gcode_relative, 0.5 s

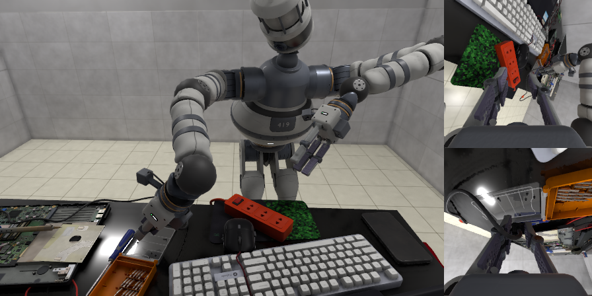R 499 -432 55, -35 -51 -79, 82 -57 0, 22. L 414 -60 152, 38 -66 -64, 32 -56 77, 38. Camera 974 -309 479, -89 9 -44, 10 99 -1

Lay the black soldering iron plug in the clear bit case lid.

T1 G91 G1 X-2.1 Y0.6 Z0.5 A0.0 B0.0 C0.0 S0.2
T2 G91 G1 X-0.8 Y0.6 Z-1.2
